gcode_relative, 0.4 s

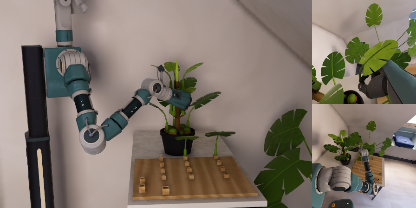R 526 -246 267, 46 69 -56, 82 -57 -2, 0, tips 16 39 124, 16 59 125, 7 45 63, -10 42 56, -22 42 51. Base. Camera -197 -1810 594, 35 92 -19, 93 -36 -2

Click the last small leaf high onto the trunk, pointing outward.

G91 G1 X30.4 Y36.2 Z68.6 A-1.1 B0.3 C2.8 S0.0
